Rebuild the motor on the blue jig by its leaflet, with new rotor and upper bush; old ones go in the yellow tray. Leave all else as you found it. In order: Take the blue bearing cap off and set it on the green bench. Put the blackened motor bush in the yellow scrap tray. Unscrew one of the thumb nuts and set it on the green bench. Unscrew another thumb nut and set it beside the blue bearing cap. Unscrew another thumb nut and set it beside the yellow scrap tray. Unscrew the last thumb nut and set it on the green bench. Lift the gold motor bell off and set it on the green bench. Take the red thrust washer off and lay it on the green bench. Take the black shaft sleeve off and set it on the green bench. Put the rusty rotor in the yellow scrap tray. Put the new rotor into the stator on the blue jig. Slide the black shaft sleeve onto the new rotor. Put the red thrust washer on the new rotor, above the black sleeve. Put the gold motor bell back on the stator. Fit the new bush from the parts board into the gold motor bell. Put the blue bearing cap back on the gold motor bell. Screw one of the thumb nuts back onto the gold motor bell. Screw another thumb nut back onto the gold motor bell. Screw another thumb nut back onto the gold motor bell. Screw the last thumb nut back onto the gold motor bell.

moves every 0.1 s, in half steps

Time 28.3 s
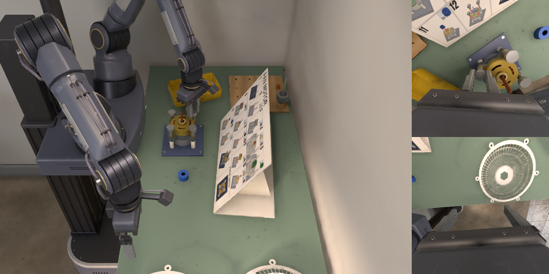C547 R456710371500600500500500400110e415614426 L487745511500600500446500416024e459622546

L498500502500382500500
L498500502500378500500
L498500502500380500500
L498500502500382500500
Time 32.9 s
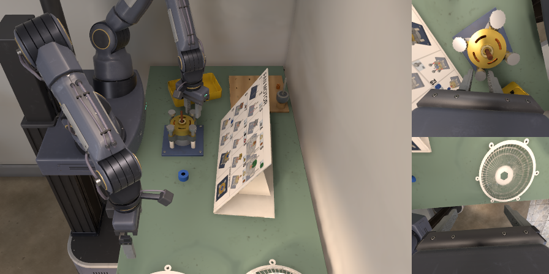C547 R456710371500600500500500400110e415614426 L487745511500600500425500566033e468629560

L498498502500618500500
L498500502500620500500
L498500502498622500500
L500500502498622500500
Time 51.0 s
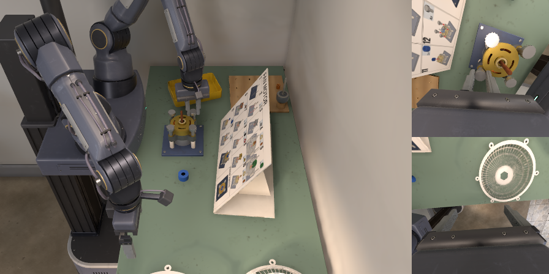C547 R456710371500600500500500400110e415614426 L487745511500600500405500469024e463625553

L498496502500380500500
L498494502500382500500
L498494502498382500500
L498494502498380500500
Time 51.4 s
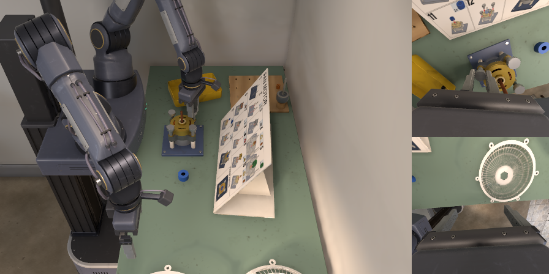C547 R456710371500600500500500400110e415614426 L487745511500600500465500406024e458622545

L498494502500380500500
L498494502500380500500
L498494502498382500500
L498494502498382500500
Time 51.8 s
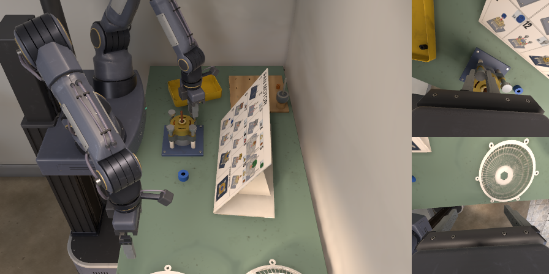C547 R456710371500600500500500400110e415614426 L487745511500600500552500414024e452620537

L498494502500382500500
L498494502500382500500
L498494502500384500500
L498492502500380500500
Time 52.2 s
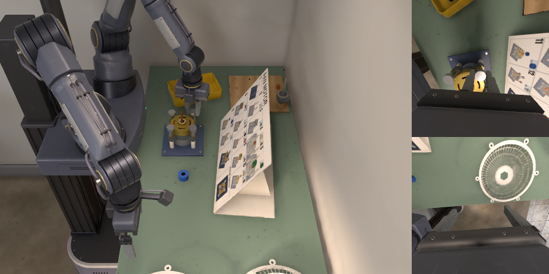C547 R456710371500600500500500400110e415614426 L487745511500600500599500485024e446621527

L498494502500378500500
L498498502500378500500
L498500502500390500500
L498500502500420500500
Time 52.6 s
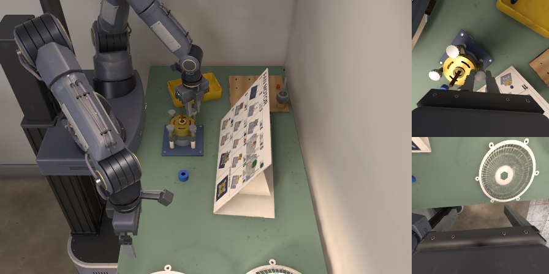C547 R456710371500600500500500400110e415614426 L487744511500600500573500568024e439623517

L498500502500456500500
L498498502500480500500
hold
hold
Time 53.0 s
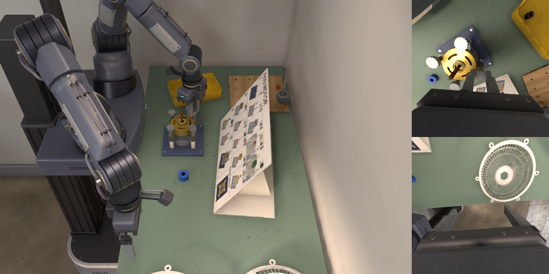C547 R456710371500600500500500400110e415614426 L487744511500600500558500582024e438624514

L499484504500508500500
L499466504500520500500
L502454511500550500500
L506452520500580500500
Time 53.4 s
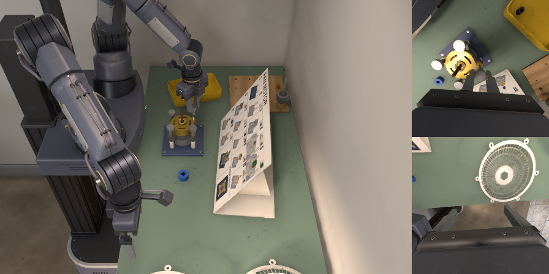C547 R456710371500600500500500400110e415614426 L487738511500600500572500569024e436620519

L514474533500598500500
L521500545500608500500
L524518550500614500500
L525524548500614500500
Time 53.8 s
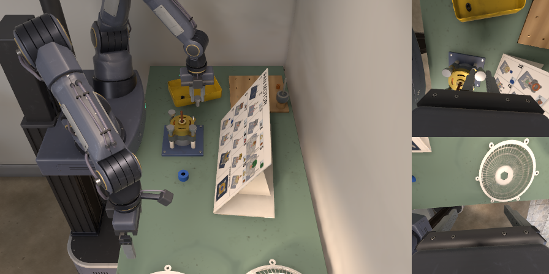C547 R456710371500600500500500400110e415614426 L491736520500600500600500498024e443617533

L523528548500614500500
L521528547498616500500
L521530547498616500500
L521528547500614498500
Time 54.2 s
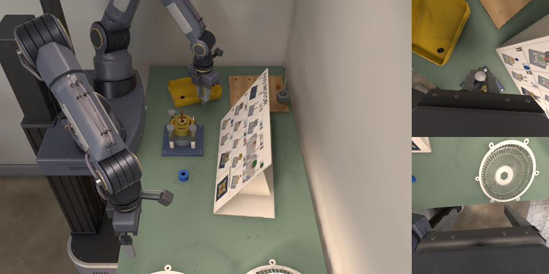C547 R456710371500600500500500400110e415614426 L496743530500600500564500423024e455620547

L523528548500614498500
L523528548500614500500
L521530545500612500500
L520534543500614500500
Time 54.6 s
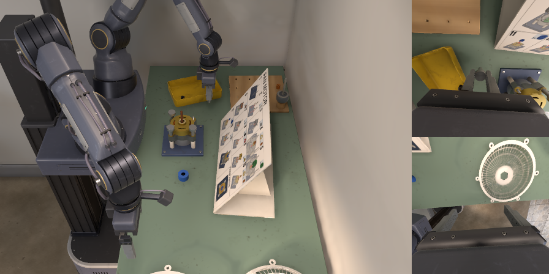C547 R456710371500600500500500400110e415614426 L502749539500600500483500401024e464625560

L517538536500610498500
L514546531500604498500
L508548522500576500500
L504546511500544500500
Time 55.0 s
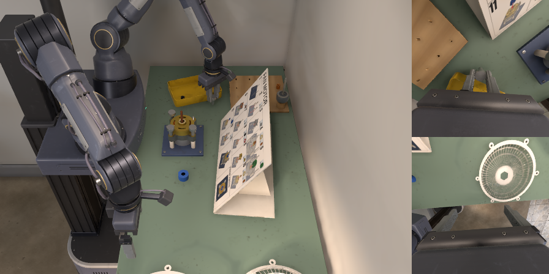C547 R456710371500600500500500400110e415614426 L505759546500600500422500437024e472633569

L501536504500520500500
L498522502
L497510504
hold
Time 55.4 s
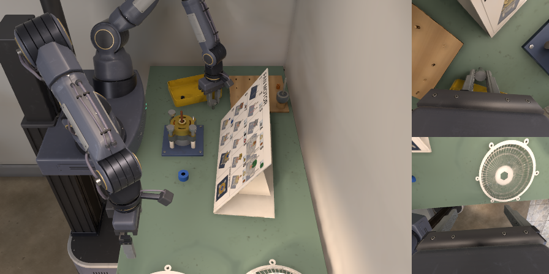C547 R456710371500600500500500400110e415614426 L505765546500600500417500444024e476637568

hold
hold
L498500502500500498511
hold
L498500502500500500500
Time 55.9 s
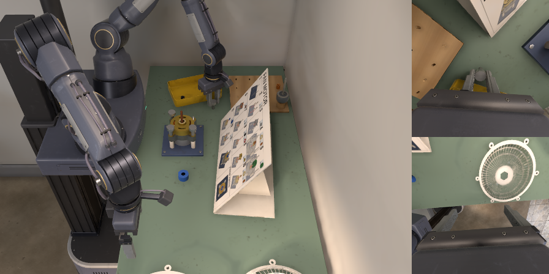C547 R456710371500600500500500400110e415614426 L505765546501600500417500445024e475637568

hold
hold
hold
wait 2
L500484502500506500500
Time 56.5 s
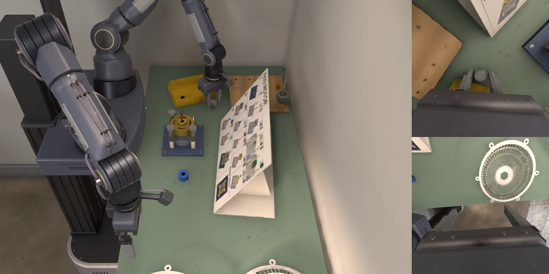C547 R456710371500600500500500400110e415614426 L505765546500600500417500445035e476637568

L500462502500516500500
L498430502500544500500
L496408499500572500500
L495398495500592500500
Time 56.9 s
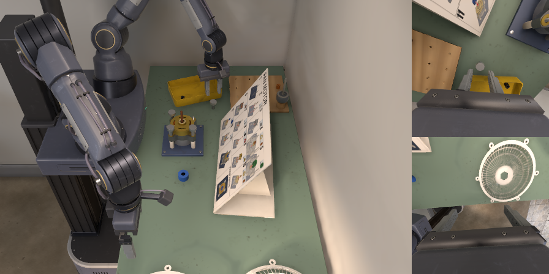C547 R456710371500600500500500400110e415614426 L505748546500600500402500482035e467630575

L489402485500604500500
L471422461500610500500
L452446437500612500500
L441470420500610500500
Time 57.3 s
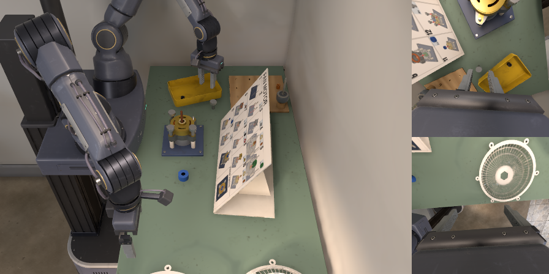C547 R456710371500600500500500400110e415614426 L498734536501600500419500559035e457625581

L439482412500610500500
L434486407500612500500
L433486409500612500500
L433486409500610500500
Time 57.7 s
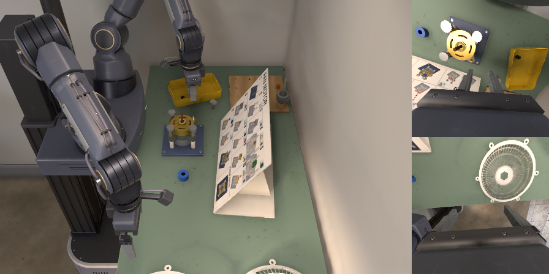C547 R456710371500600500500500400110e415614426 L484730516501600500490500599035e460625576

L435488411500610502500
L435488411500612502500
L438494414500610500500
L447518430498608500500
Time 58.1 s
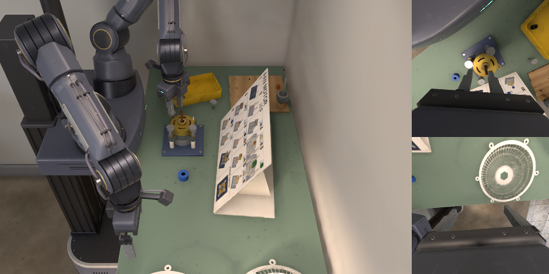C547 R456710371500600500500500400110e415614426 L471729497501600501567499574035e468629565

L461544451498604502500
L481562476500586500500
L492566490500564500500
L496554499498536500500
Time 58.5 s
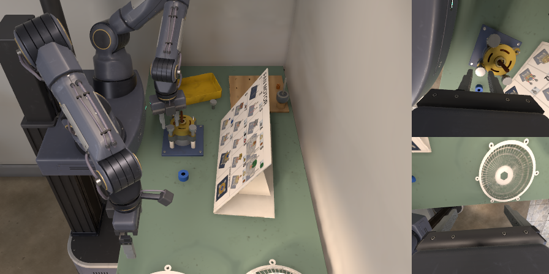C547 R456710371500600500500500400110e415614426 L467742491500600501597500525035e479640556

L497536504498514500500
L497516504
hold
hold
L498498502500500500465
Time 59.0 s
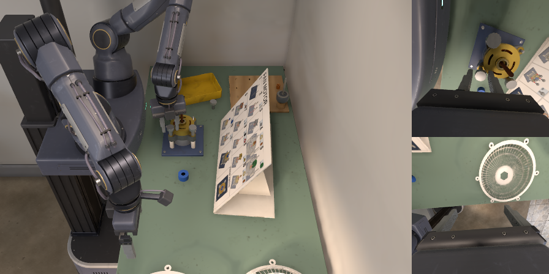C547 R456710371500600500500500400110e415614426 L467746492500600500598500522035e481642555

hold
hold
hold
hold
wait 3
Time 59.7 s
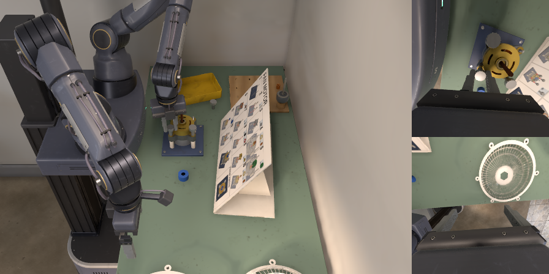C547 R456710371500600500500500400110e415614426 L468746492500600500598500522024e481642554

L498498502500464500500e498498500
L498498502500428500500
L498498502500402500500
L498498502500388500500
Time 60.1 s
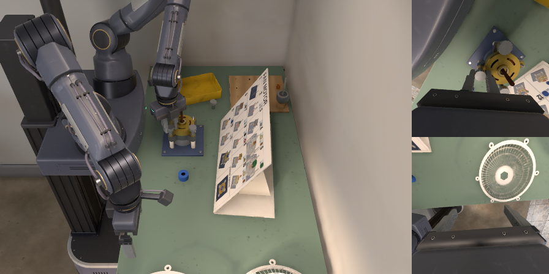C547 R456710371500600500500500400110e415614426 L468746492500600500578500563024e479640553

L498498502498382500500
L498498502498380500500
L498498502498378500500
L498498502500380500500
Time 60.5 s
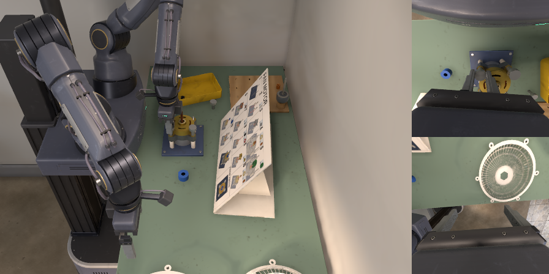C547 R456710371500600500500500400110e415614426 L468746492500600500500500600024e472633548

L498498502500380500500
L498498502498380500500
L498498502498380500500
L498498502500380500500
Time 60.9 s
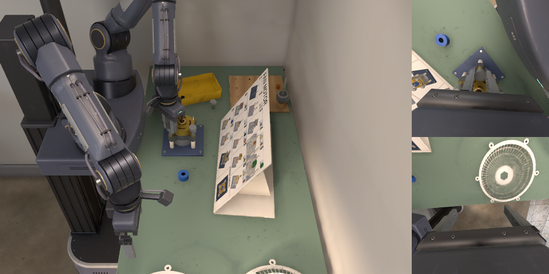C547 R456710371500600500500500400110e415614426 L468746492500600500422500563024e465628543

L498498502500380500500
L498498502500380500500
L498498502500382500500
L498498502500380500500
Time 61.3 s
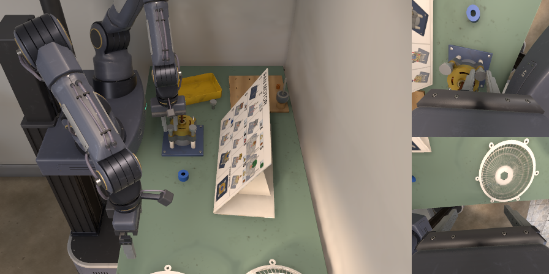C547 R456710371500600500500500400110e415614426 L468746492500600500402500478024e457624537

L498498502500380500500
L498498502500380500500
L498498502500380500500
L498498502500380500500
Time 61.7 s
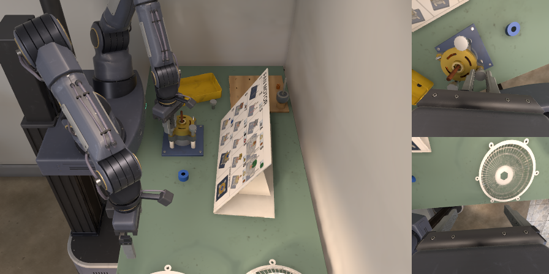C547 R456710371500600500500500400110e415614426 L468745492500600500456500410024e449621530

L498498502500380500500
L498498502500384500500
L498498502500382500500
L498498502500382500500
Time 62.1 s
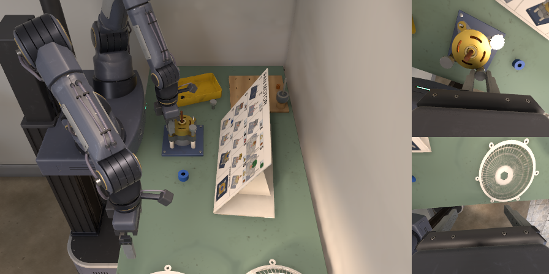C547 R456710371500600500500500400110e415614426 L468745492500600500542500409024e440620523

L498498502500378500500
L498498502500380500500
L498498502500380500500
L498498502500380500500
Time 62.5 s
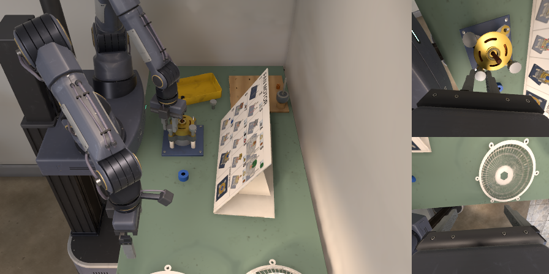C547 R456710371500600500500500400110e415614426 L468745492500600500597500477024e431621516

L498498502500380500500
L498498502500386500510
L498498502500420500509
L498498502500456500500
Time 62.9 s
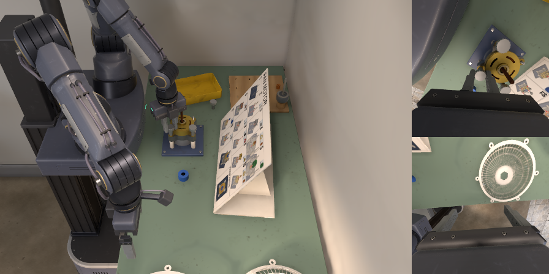C547 R456710371500600500500500400110e415614426 L468745492500600500585500553024e423624509

L498498502500482500500
hold
hold
hold
hold
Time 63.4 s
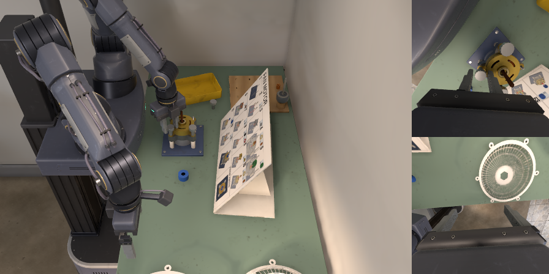C547 R456710371500600500500500400110e415614426 L467745492500600500580500559033e422625508

L500500502500536500500
L500500502500572500500
L498500502500598500500
L498498502500614500500
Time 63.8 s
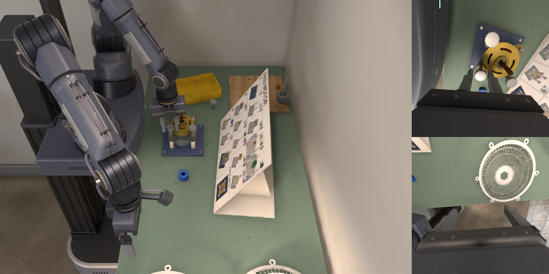C547 R456710371500600500500500400110e415614426 L467745492500600500600500506033e427623512

L500498502500618500500
L500498502500618500500
L498500502500618500500
L498500502500618500500
